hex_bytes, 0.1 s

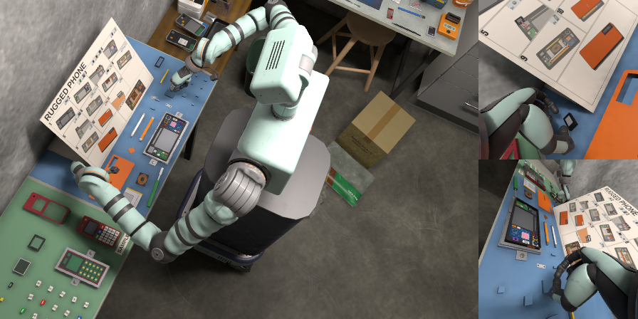R 29 1435 835, -1 100 0, -90 -1 -44, 0, tips 14 33 89, 17 45 90, 6 38 52. L -273 1477 494, 0 100 0, 75 0 -66, 15, tips 14 -20 91, 14 -59 92, 5 -36 62. Base. Camera 2297, 16 92 37, 98 -17 0

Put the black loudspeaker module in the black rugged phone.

7FB7EF80A7FA8017EEFFF81A88D79E81E77379E800800800800800800800800800D0D800800800800800800800800800800800800
